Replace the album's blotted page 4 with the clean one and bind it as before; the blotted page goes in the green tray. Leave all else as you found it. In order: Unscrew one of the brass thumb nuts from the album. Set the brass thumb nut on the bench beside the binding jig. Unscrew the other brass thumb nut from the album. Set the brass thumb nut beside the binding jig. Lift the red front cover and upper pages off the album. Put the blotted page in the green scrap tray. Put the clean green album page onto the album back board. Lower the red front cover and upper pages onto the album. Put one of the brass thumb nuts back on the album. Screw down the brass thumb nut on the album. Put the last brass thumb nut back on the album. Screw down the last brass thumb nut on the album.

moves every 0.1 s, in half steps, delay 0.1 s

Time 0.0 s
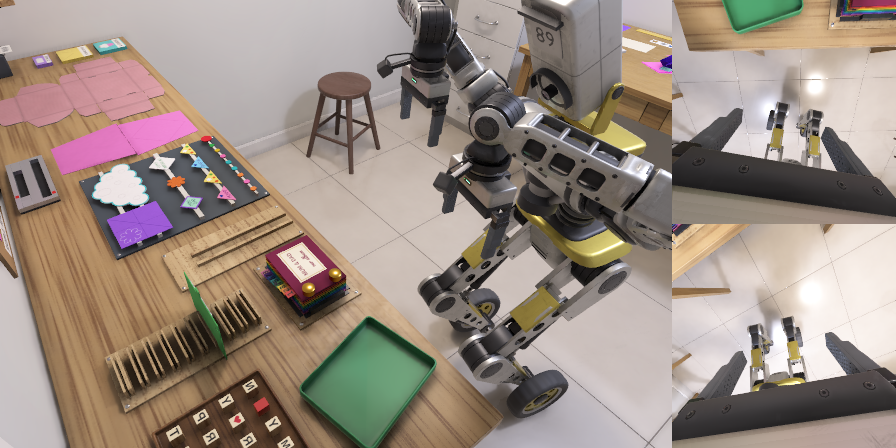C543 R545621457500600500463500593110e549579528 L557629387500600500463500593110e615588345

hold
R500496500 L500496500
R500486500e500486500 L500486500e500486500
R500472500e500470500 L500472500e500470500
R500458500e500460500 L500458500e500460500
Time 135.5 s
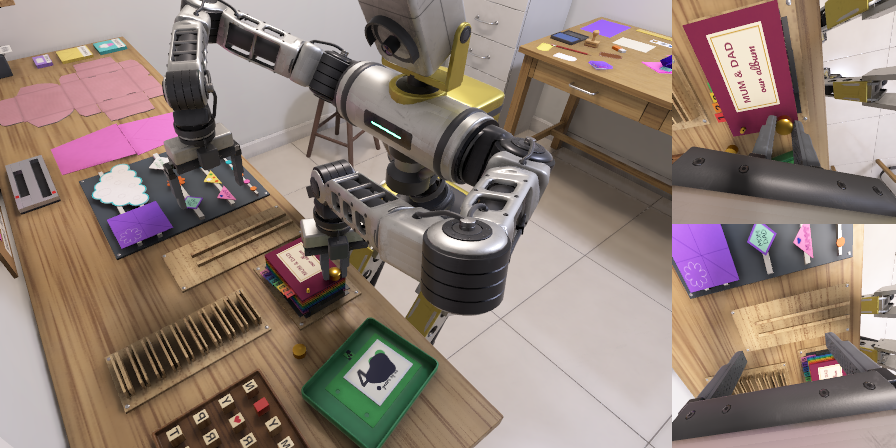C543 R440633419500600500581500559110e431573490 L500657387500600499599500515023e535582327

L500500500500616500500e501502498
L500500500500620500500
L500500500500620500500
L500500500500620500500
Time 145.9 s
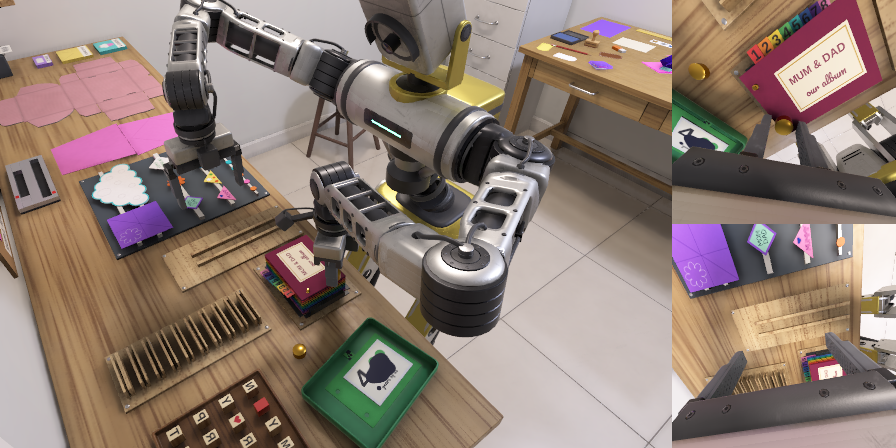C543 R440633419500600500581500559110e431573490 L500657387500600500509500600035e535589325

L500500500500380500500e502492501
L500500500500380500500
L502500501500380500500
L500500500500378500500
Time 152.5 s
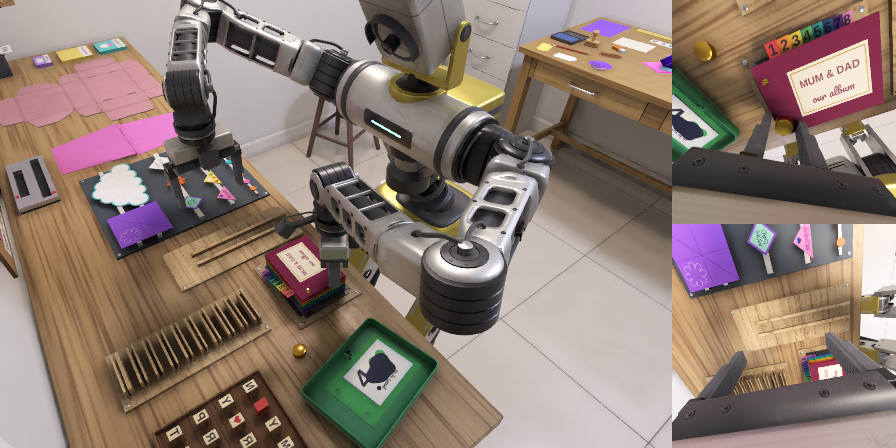C543 R440633419500600500581500559110e431573490 L500657387500600500487500599035e535589325

L500500500500380500500
L500500500500380500500
L500500500500378500500e502494501
L500500500499378502500
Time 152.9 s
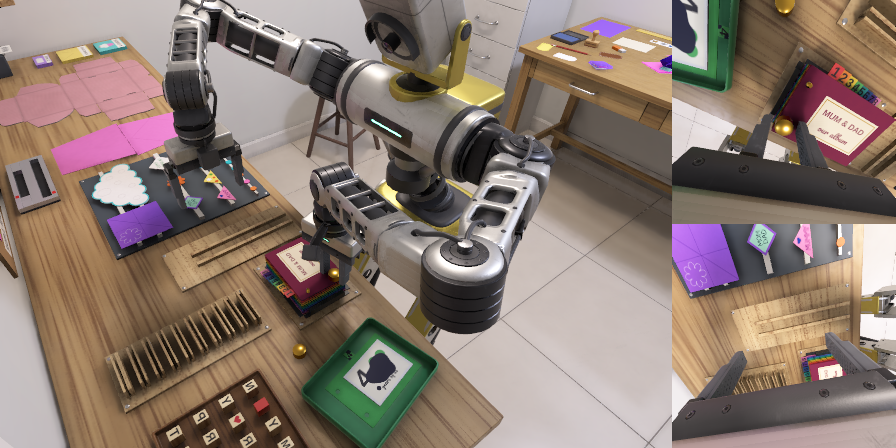C543 R440633419500600500581500559110e431573490 L500658387501600500415500552035e535588325

L500500503500380500500
L500500500500380500500
L500500500500380500500e500494500
L500500500500380500500
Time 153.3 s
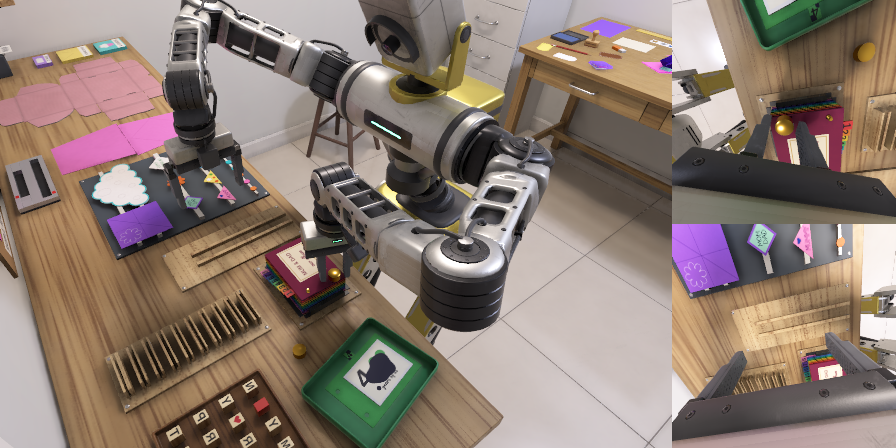C543 R440633419500600500581500559110e431573490 L500658387500600500406500465035e535587326

L500500500500380500500
L500500500500378500500
L500500500500378500500e499494502
L500500500500380500500
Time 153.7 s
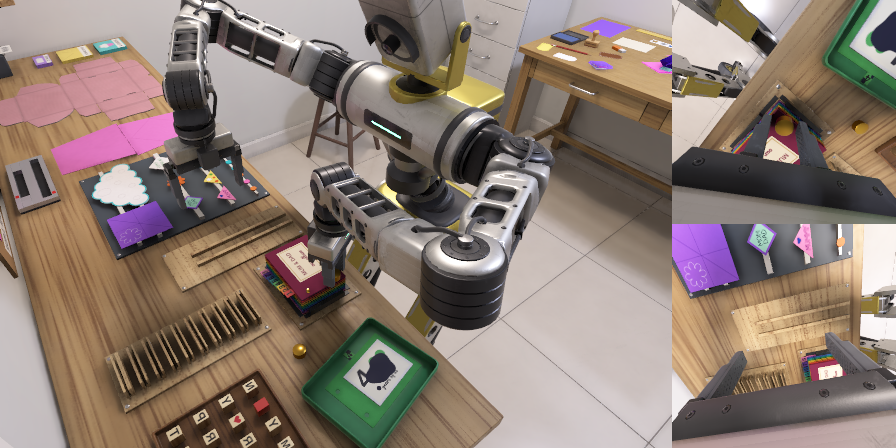C543 R440633419500600500581500559110e431573490 L500657387500600500469500405035e535587326

L500500500500380500500
L500500500500380500500e499496502
L500500500500380500500
L500500500500380500500
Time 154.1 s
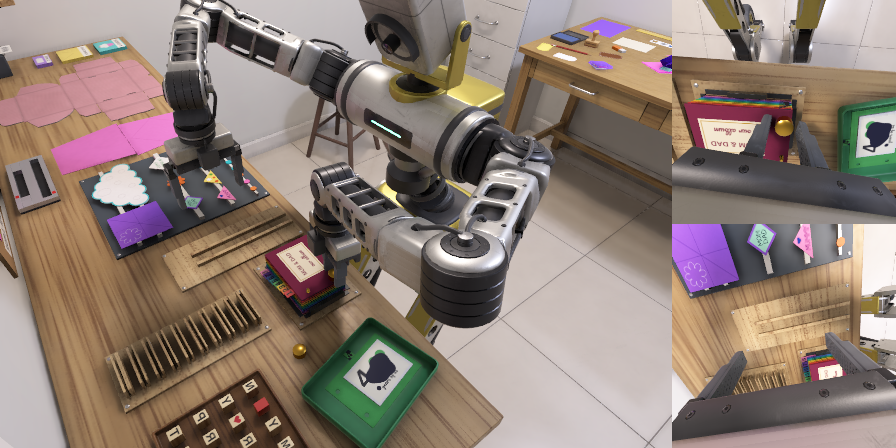C543 R440633419500600500581500559110e431573490 L500658387500600500555500416035e535586326

L500500500500380500500e500490503
L500500500500378500500
L500500500500386500500
L500500500500430500500
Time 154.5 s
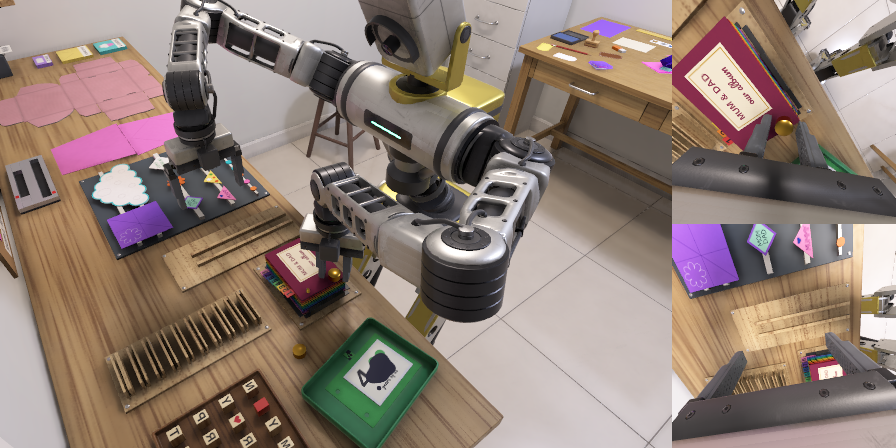C543 R440633419500600500581500559110e431573490 L500658387500600500598500479035e535584326

L500500500500474500477
hold
hold
hold
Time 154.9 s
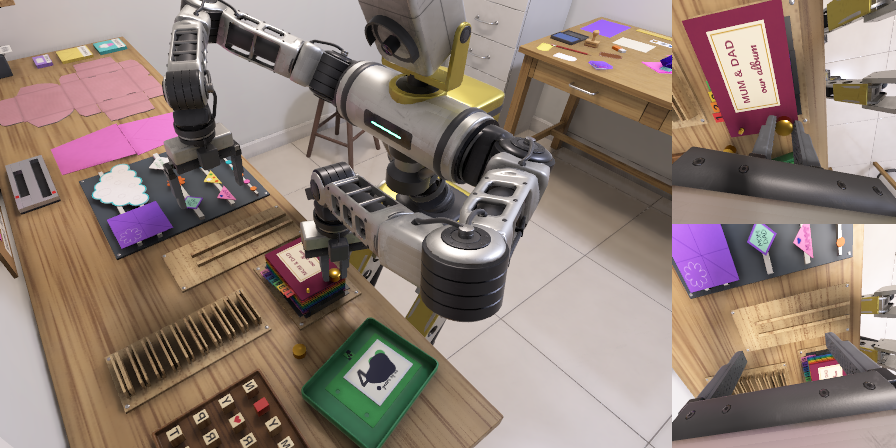C543 R440633419500600500581500559110e431573490 L500657387500600500597500522023e535584326

L500500500500510500500
L500500500500550500500
L500500500500594500500
L500500500500616500500e500500500
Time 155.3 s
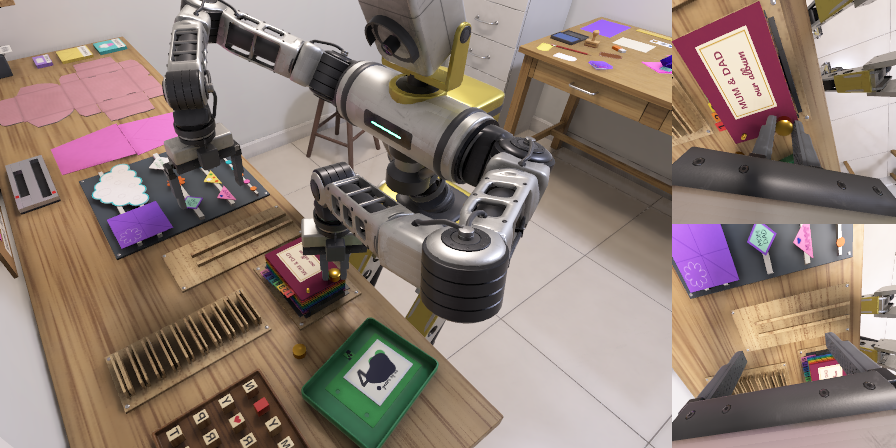C543 R440633419500600500581500559110e431573490 L500658387500600500600500497023e535585326

L500500500500620500500
L500500500500622500500
L500500500500622500500
L500500500500620500500e500500500
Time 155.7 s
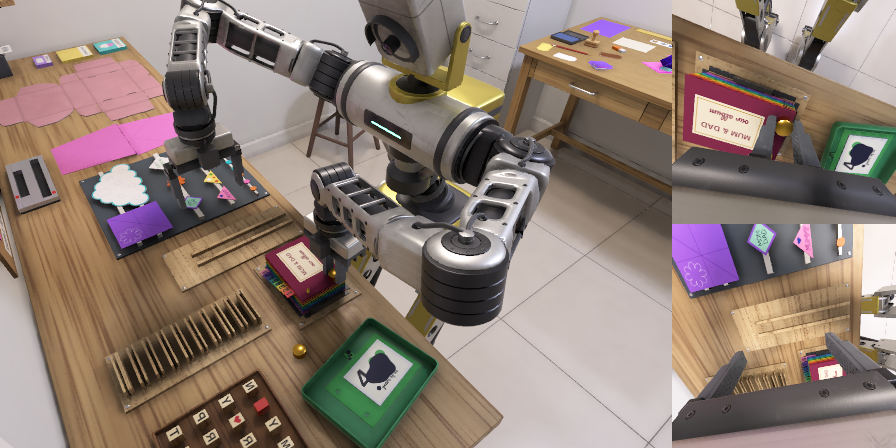C543 R440633419500600500581500559110e431573490 L500658387500600500569500428023e535586326

L500500500500620500500
L500500500499620502500
L500500500499620502500
L500500500500622500500
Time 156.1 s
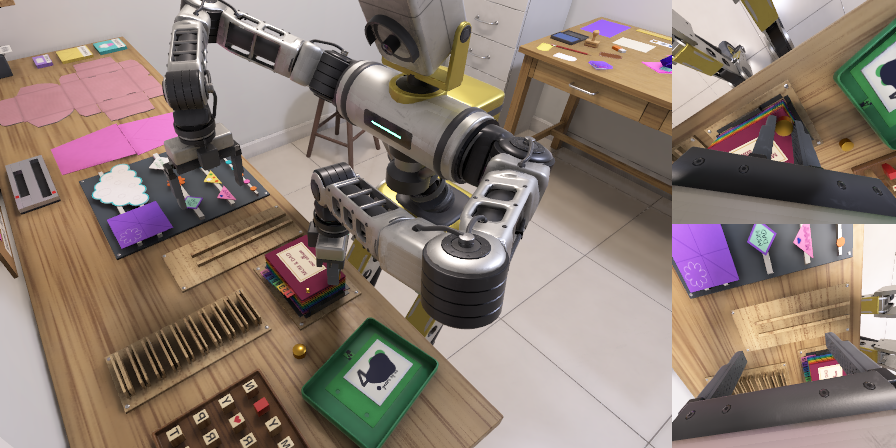C543 R440633419500600500581500559110e431573490 L500658387500600500476500403023e535586326

L500500500500622500500e499500502
L500500500500620500500
L500500500500620500500
L500500500500620500500
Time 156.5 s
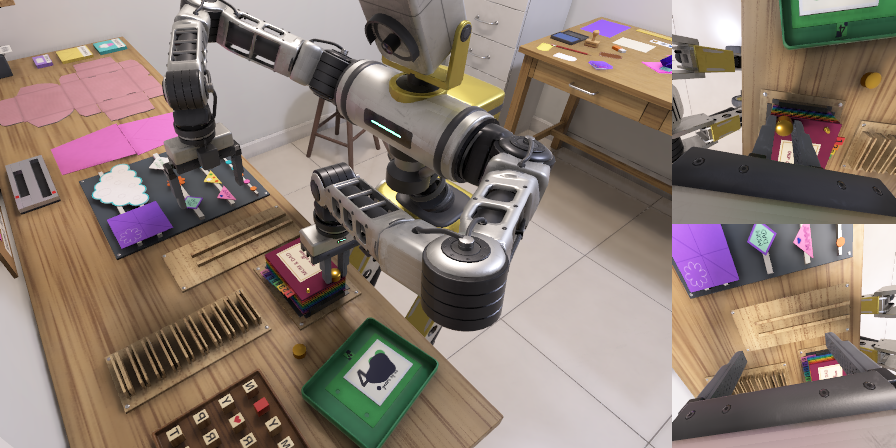C543 R440633419500600500581500559110e431573490 L500658387500600500409500458023e535587325

L500500500500620500500e499498502
L500500500500622500500
L500500500500622500500
L500500500500620500500
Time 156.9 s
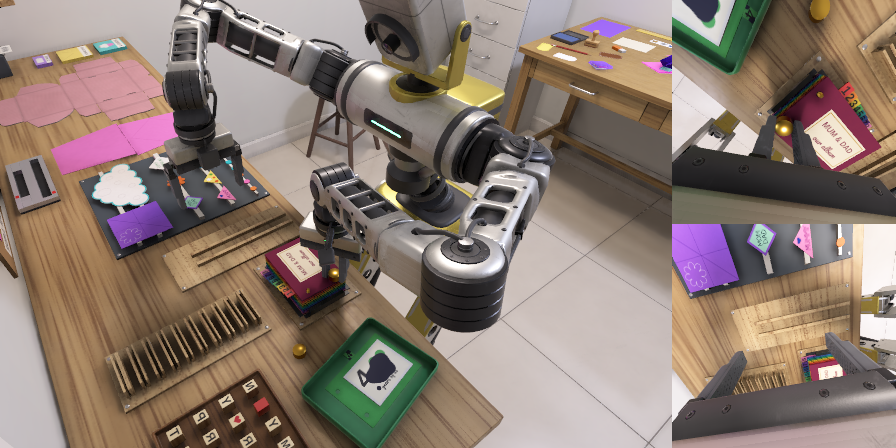C543 R440633419500600500581500559110e431573490 L500658387500600500411500545023e535588325

L500500500500620500500e500500500
L500500500500620500500
L500500500500622500500
L500500500500622500500
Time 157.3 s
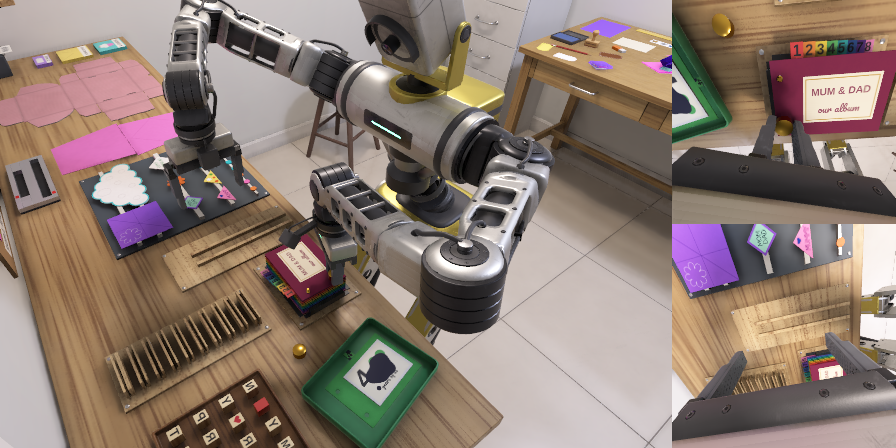C543 R440633419500600500581500559110e431573490 L500658387501600500479500598023e535588325

L500500500500620500500e500496500
L500500500500620500500
L500500500500614500500
L502500501500572500500
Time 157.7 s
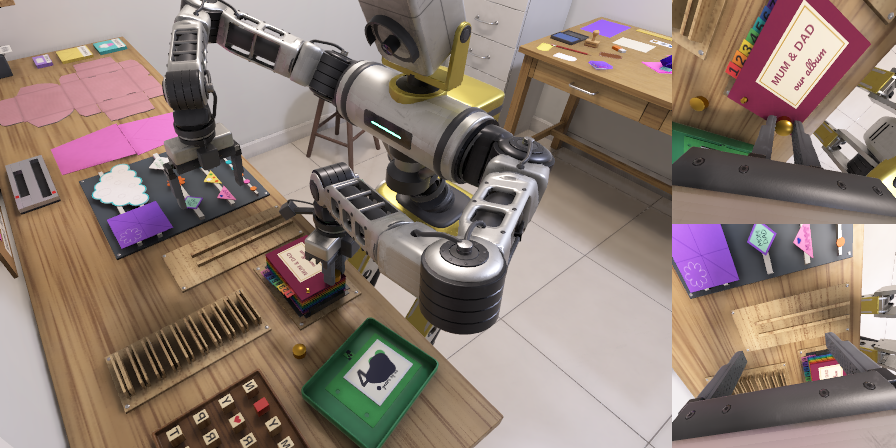C543 R440633419500600500581500559110e431573490 L500658387500600500563500578023e535588325

L502500501500528500511
hold
hold
hold
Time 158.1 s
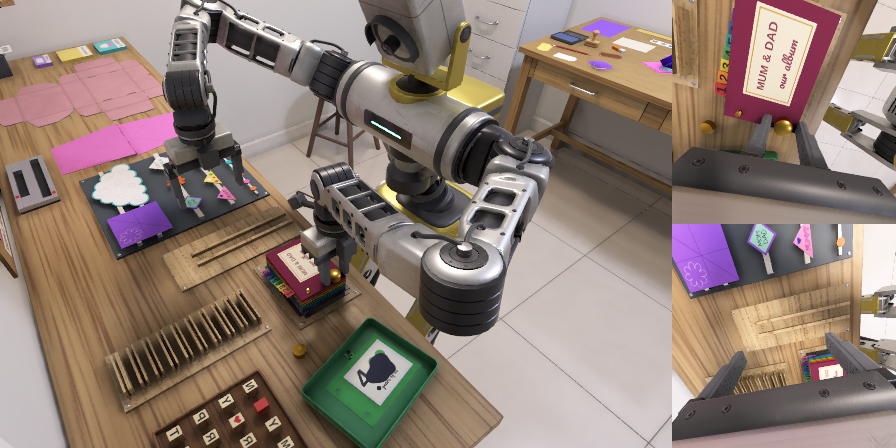C543 R440633419500600500581500559110e431573490 L501658387500600500578500562035e535589325

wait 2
L500488500
L498474499
L498462496
L496460492500496500500
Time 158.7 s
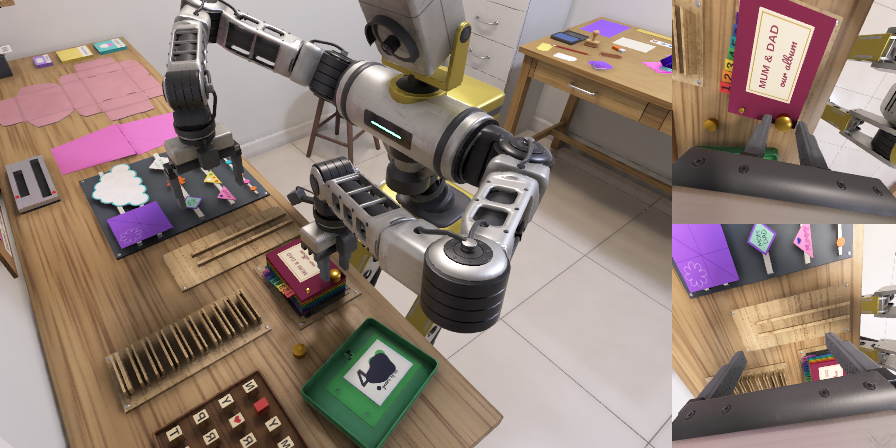C543 R440633419500600500581500559110e431573490 L500655387500600500578500563035e535588325

L492470481500476500500
L485484471500450500500e523484490
L482494461500420500500e526486489
L482498458500398500513e522494491
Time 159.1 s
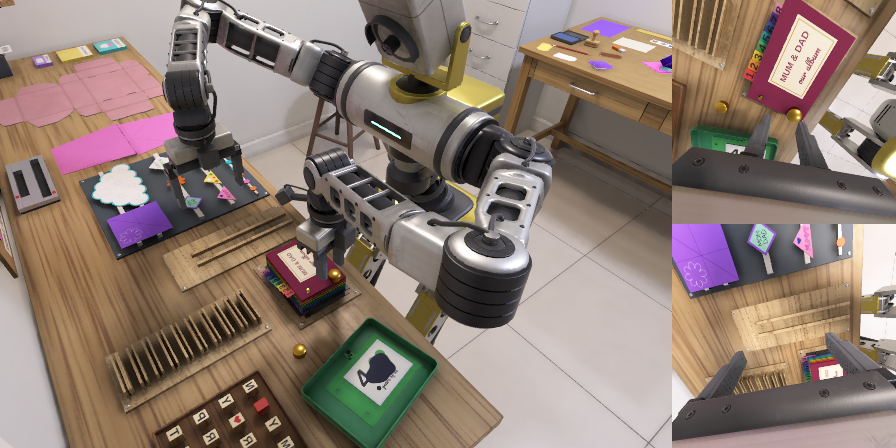C543 R440633419500600500581500559110e431573490 L499649383500600500565500576035e539584324

L480500457500386500500e522494491
L480502457500384500500e522494491
L482500458500384500500e516496495
L482500458500384500500e516494495
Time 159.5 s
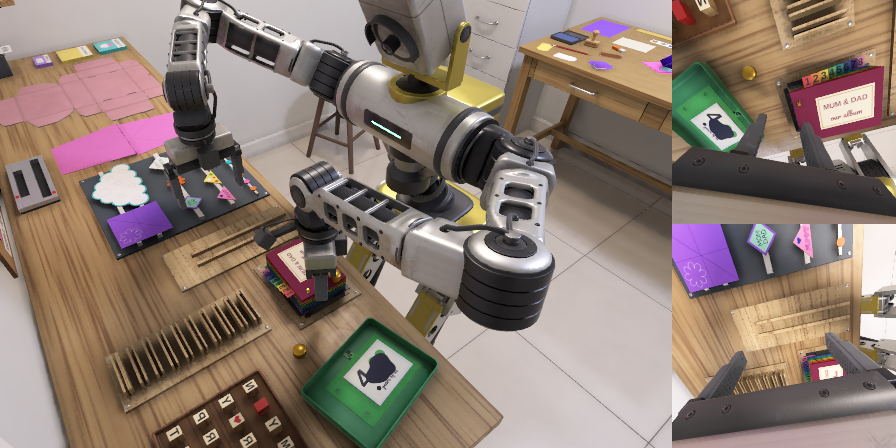C543 R440633419500600500581500559110e431573490 L494649373500600500479500598048e544582322

L480500457500384500500e512496497
L480500457500386500500e512494497
L482504458500386500500e508494499
L480510460499384502500
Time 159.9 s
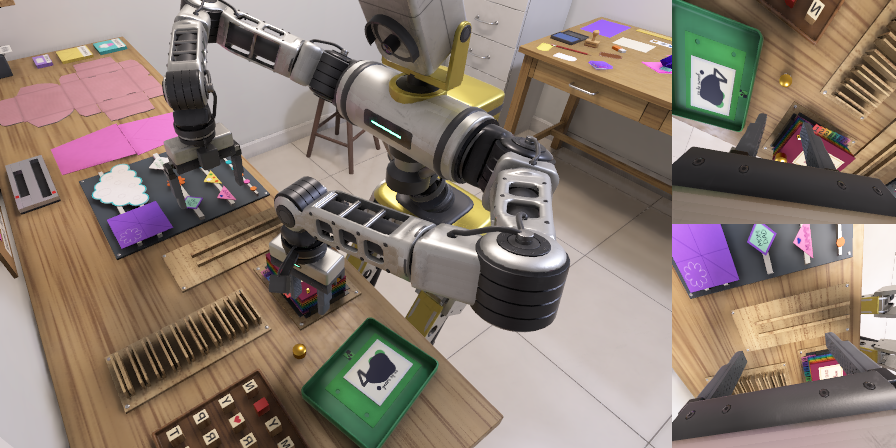C543 R440633419500600500581500559110e431573490 L490649364500600501412500548048e547581321

L484520462500384500500
L485530466500384500500
L488540476500384500500e496508499
L492544484500388500500e492508501
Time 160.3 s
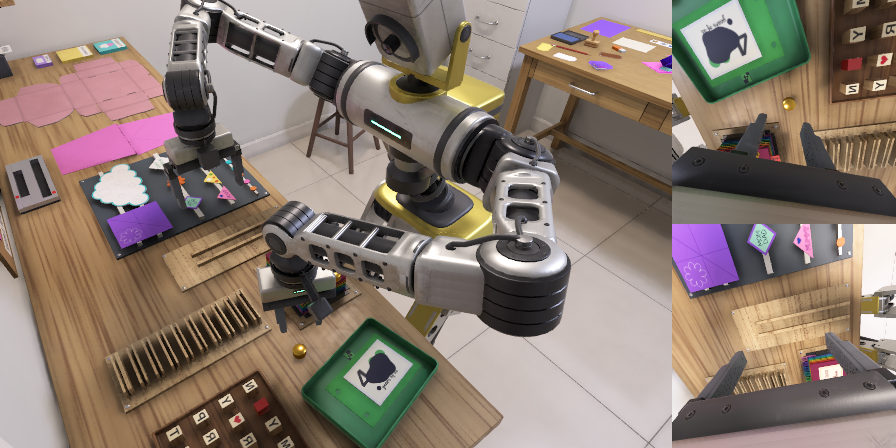C543 R440633419500600500581500559110e431573490 L486654356500600500407500464048e548583321

L496540492500408500500
L498532496499434502500
L500518500499466502500
L500506500500488500500
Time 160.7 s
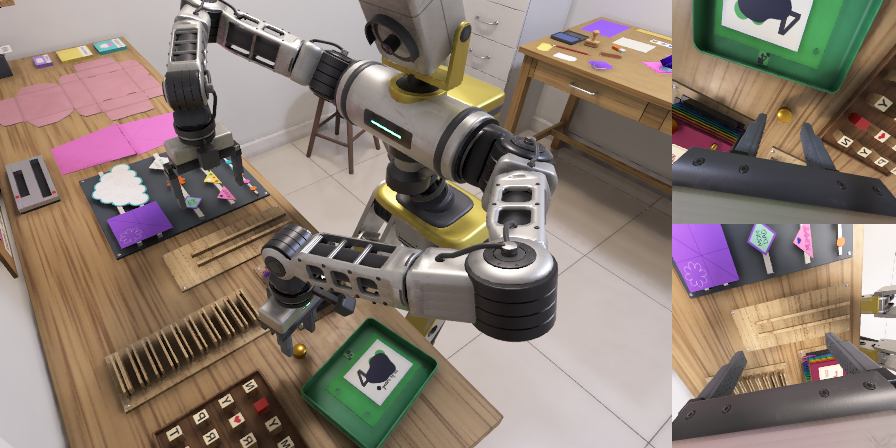C543 R440633419500600500581500559110e431573490 L485662354500600500444500417048e546585321

hold
hold
hold
L499508502
L499520502
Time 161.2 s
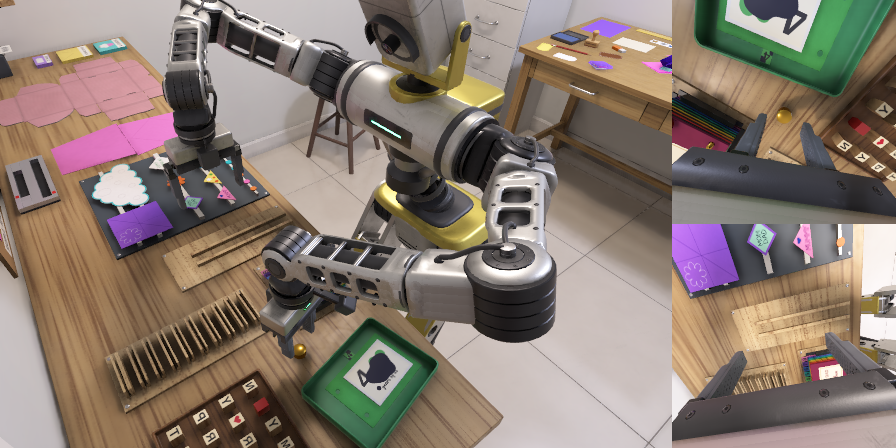C543 R440633419500600500581500559110e431573490 L485662354500600500446500416048e546585321

L499530502
L500532500
L500528500
L500522500
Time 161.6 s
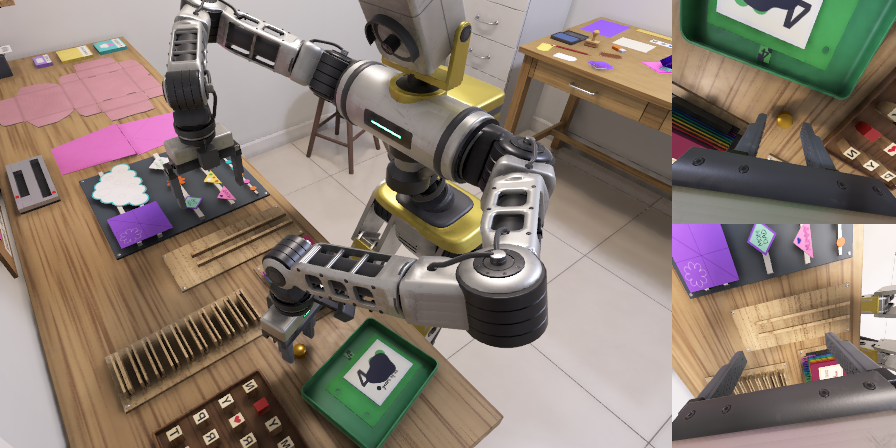C543 R440633419500600500581500559110e431573490 L485667354500600500446500416048e545588321

hold
hold
L500500500500500500464
hold
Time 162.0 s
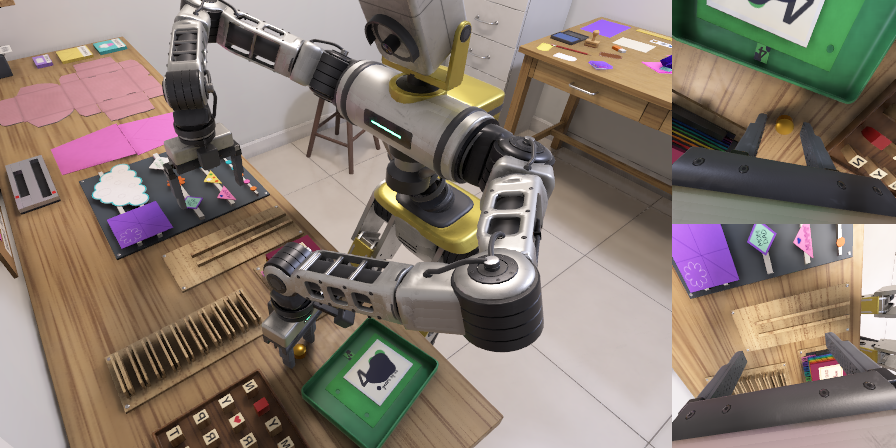C543 R440633419500600500581500559110e431573490 L485670354500600500446500416048e544590321

hold
hold
hold
hold
L500488500
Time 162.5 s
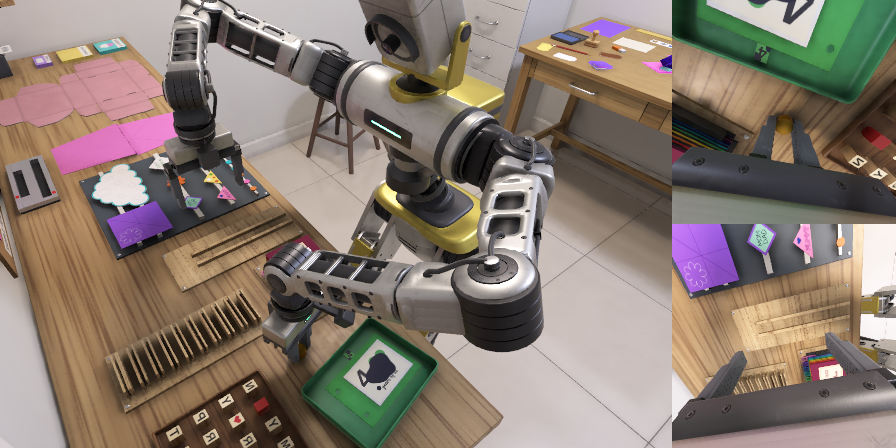C543 R440633419500600500581500559110e431573490 L485670354500600500446500416023e544590321

L500474500
L500460500
L500454500500496500500
L500450503500476500500e508468503
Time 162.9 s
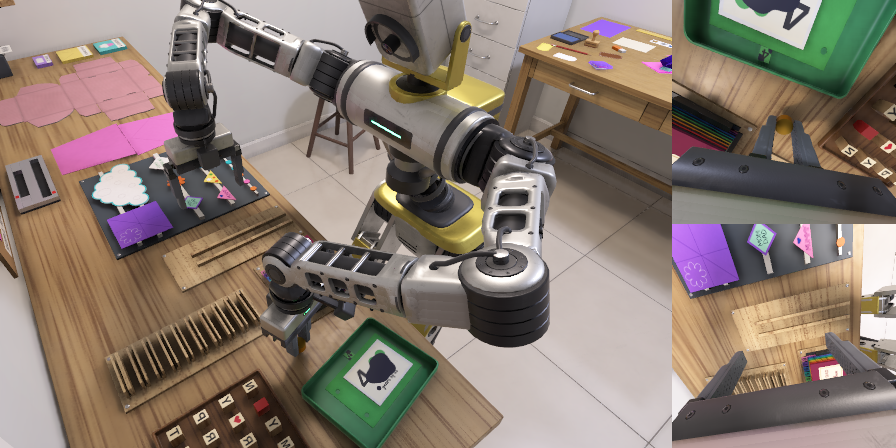C543 R440633419500600500581500559110e431573490 L485665354500600500446500416023e545587321

L501450506500452500500
L502452511498422499500
L500456520500398500500
L502464534500388500500e488464516
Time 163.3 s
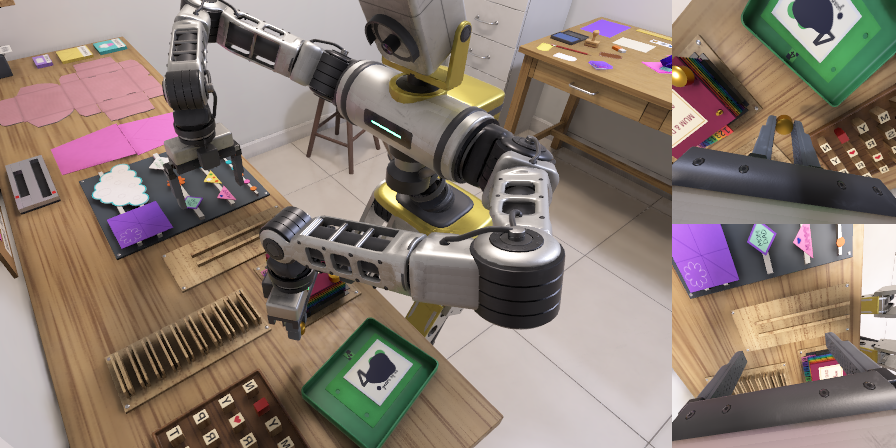C543 R440633419500600500581500559110e431573490 L485655355500600500478500403023e546581322

L503472545501386498500e484462518
L504482551501384498500e479466521
L504492554500384500500
L503498555500384500500
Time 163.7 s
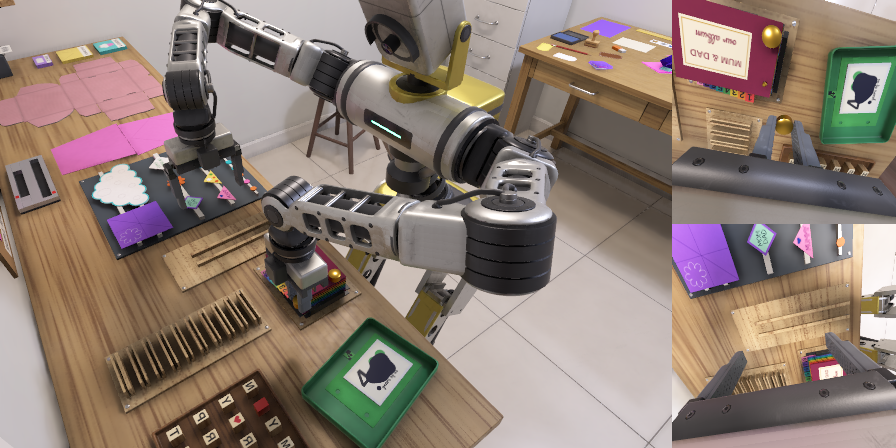C543 R440633419500600500581500559110e431573490 L486648366500600500566500425023e543573325

L505500556500384500500
L504502554500384500500
L504506548500388500500e473468532
L503512532502408501500
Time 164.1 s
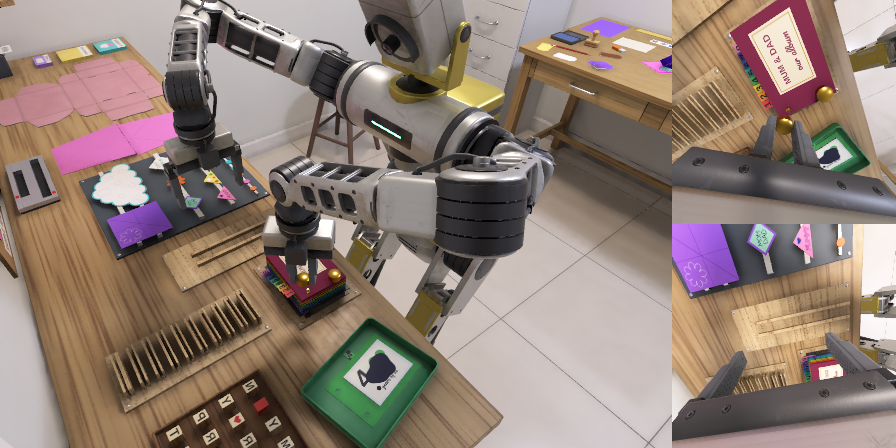C543 R440633419500600500581500559110e431573490 L487648378500600499600500501023e537567331

L501514516502434501500
L502510504501464498500
L500504500
L500500500500498500500
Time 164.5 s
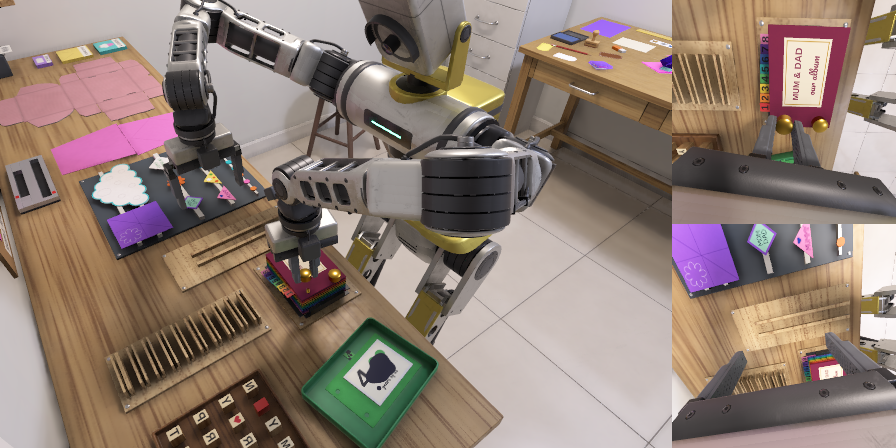C543 R440633419500600500581500559110e431573490 L487651381501600500591499541023e534564335

hold
hold
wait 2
L503510490500492500500
L505520484500486500500
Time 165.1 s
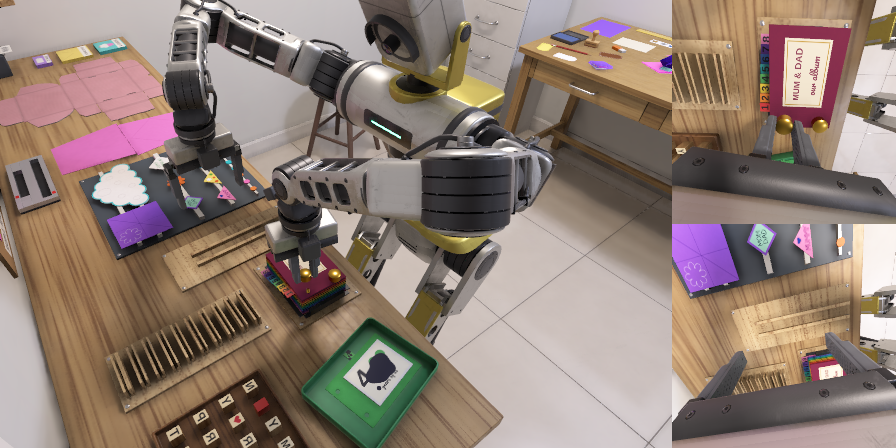C543 R440633419500600500581500559110e431573490 L487651381500600500591500541023e533564335

L505522486500488500500
L504518491
L502516497
L501514498
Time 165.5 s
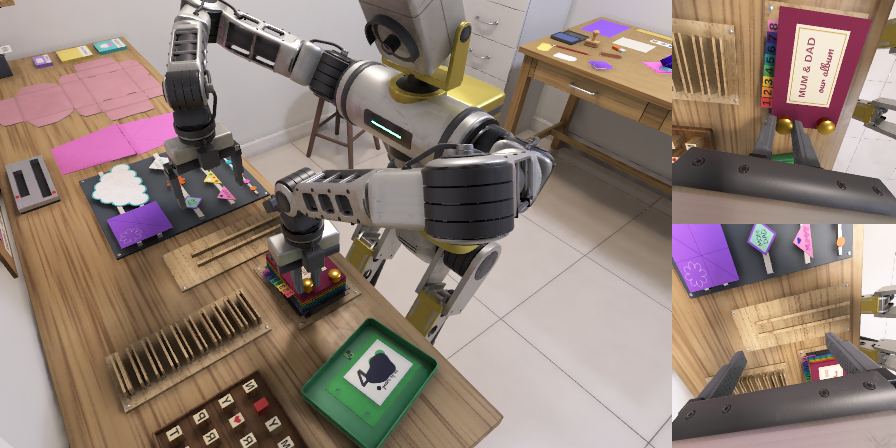C543 R440633419500600500581500559110e431573490 L488655378500600500588500548023e534566334

L498508499
hold
hold
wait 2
L500504500499550502500
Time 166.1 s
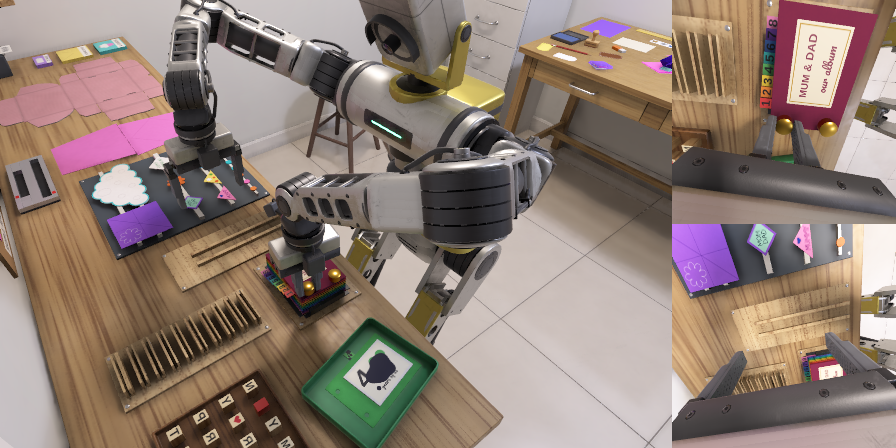C543 R440633419500600500581500559110e431573490 L488656378501600500588500548023e534567334

L500504500500600500500
L500504500500620500500
L500504500500622500500e500520490
L500504500500622500500
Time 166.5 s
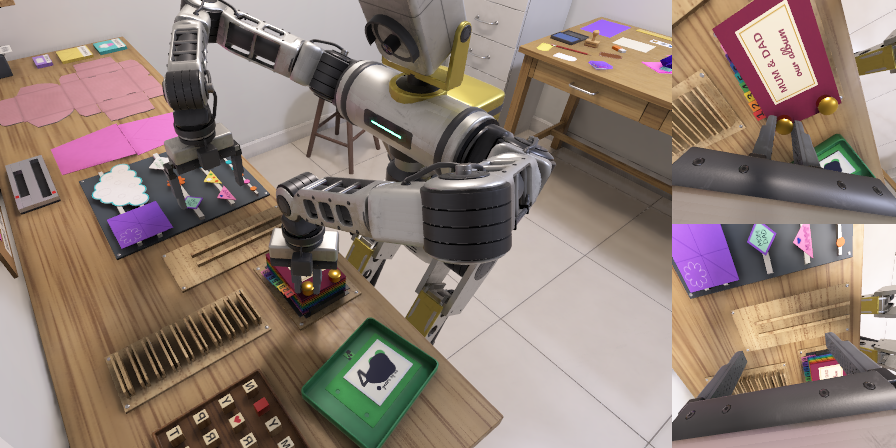C543 R440633419500600500581500559110e431573490 L488656378500600500598500481023e534570332

L500504500500622500500
L500504500500622500500
L500502500500622500500e502514494
L501502498500622500500
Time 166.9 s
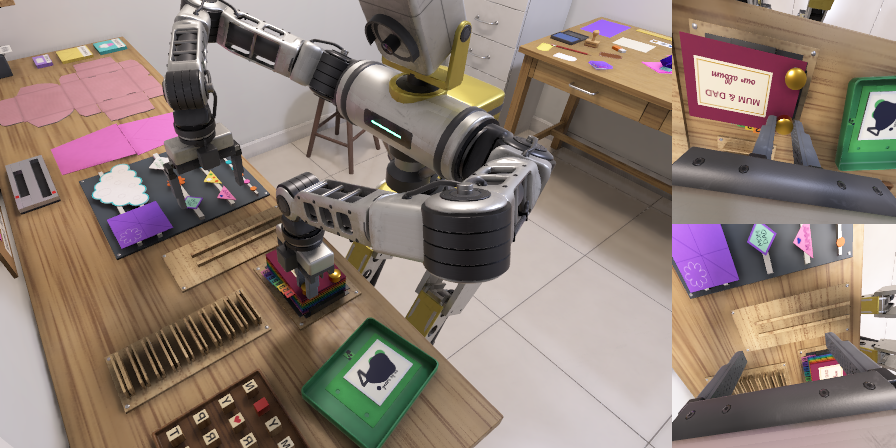C543 R440633419500600500581500559110e431573490 L488656378500600500547500412023e534574330

L501502498500622500500
L501502498500622500500
L501502498500622500500e501510496
L501502498500622500500
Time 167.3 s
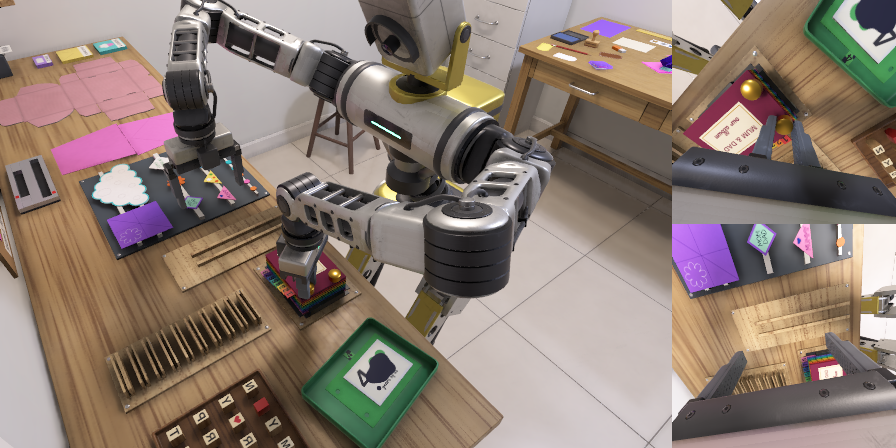C543 R440633419500600500581500559110e431573490 L488656378500600500470500405023e535578328

L501502498500620500500
L501502498500620500500
L500502497500620500500
L500502497500622500500e498510499
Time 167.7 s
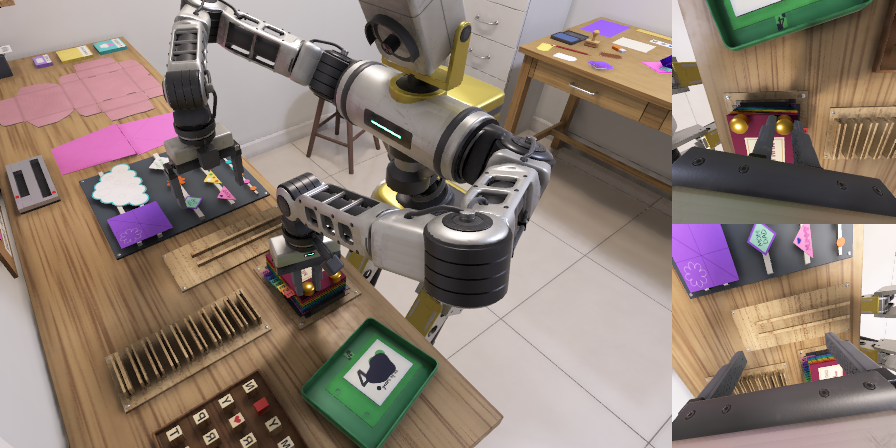C543 R440633419500600500581500559110e431573490 L488656378500600500403500474023e535580327

L500502497499622502500
L498502499499620502500
L498502499500620500500
L498502499500620500500e501504498
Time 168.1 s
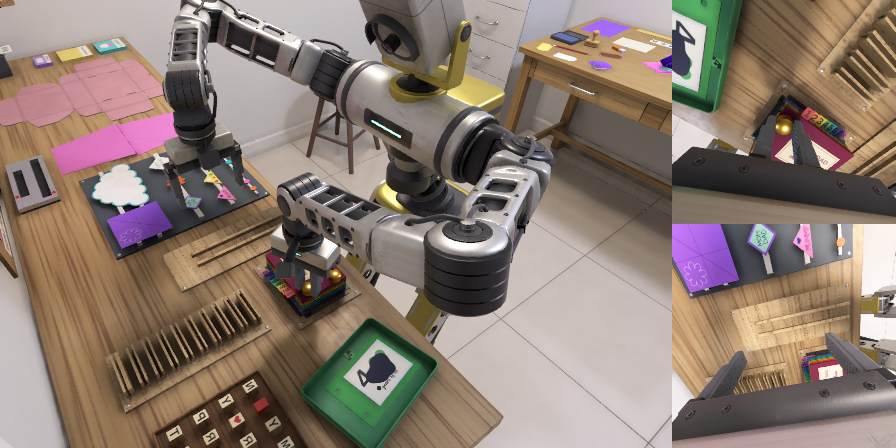C543 R440633419500600500581500559110e431573490 L488657378500600500420500559023e535582326

L498502499499622502500
L497502498499622502500
L498502499500620500500
L497502500500620500500e498506499
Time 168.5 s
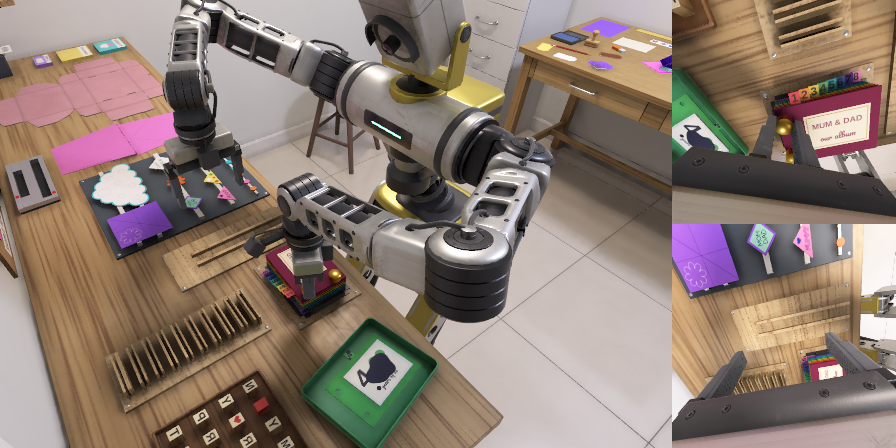C543 R440633419500600500581500559110e431573490 L489657378500600500497500600023e536584326

L497502500500612500500
L497502500500572500500
L497502500500528500512
hold
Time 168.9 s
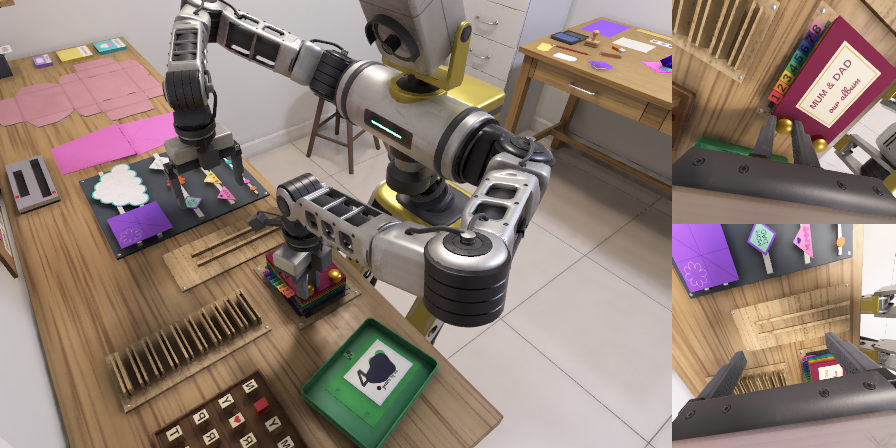C543 R440633419500600500581500559110e431573490 L488657378500600500558500582028e535586326

hold
hold
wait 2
L500500500500450500500
L500500500500400500500
